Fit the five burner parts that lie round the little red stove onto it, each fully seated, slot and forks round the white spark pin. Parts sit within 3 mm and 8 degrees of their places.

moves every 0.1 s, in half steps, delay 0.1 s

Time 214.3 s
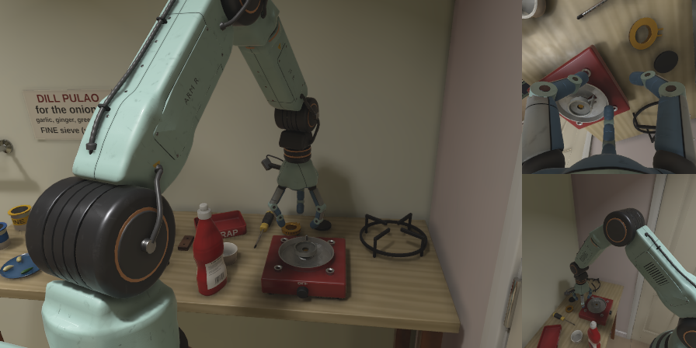C524 R514626475500600502592499539067t500458647i536521646m464520646e485503419

R488546588498456499500
R490540570500466500500
R494530540502482501500
R498518520
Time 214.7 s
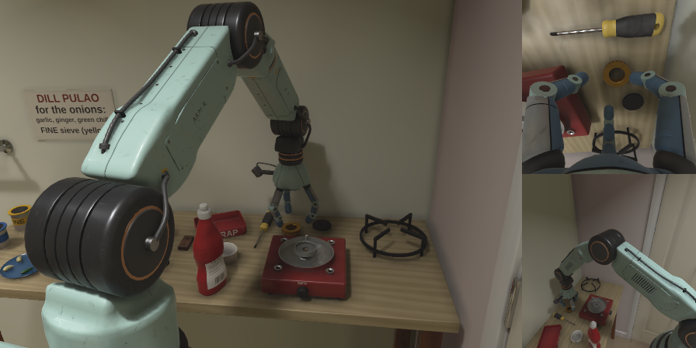C524 R512636494500600499575501567067t500458647i536521646m464520646e485519431

R500508506
hold
R501500498500500500500
hold
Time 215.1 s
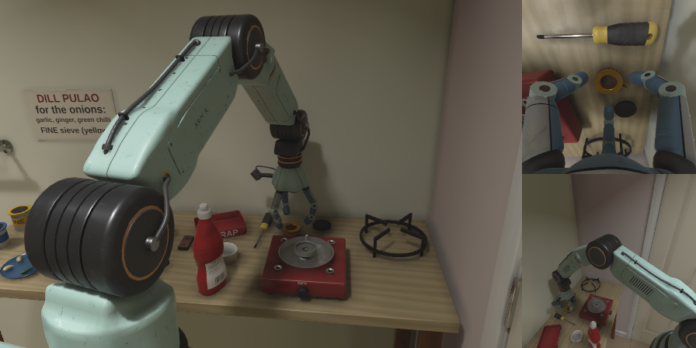C524 R511638496500600500573500569067t500458647i536521646m464520646e485523433

hold
R500508500
R500516500
R500524500
R500528500
